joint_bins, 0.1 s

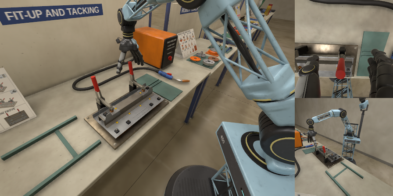R joints 25 43 -27 77 19 65 72, 650 -515 1023, -1 0 -100, -58 -81 0, 152, tips 0 -90 178, 30 91 178, 0 87 180, -30 91 178. Torso joints 477. Base. Camera 472 284 1433, 4 -77 -64, -99 -10 5

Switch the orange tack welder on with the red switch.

128 128 128 128 128 128 128 255 128 128 128 128 128 128 128 128 128 128 128 128 128 128 128 128
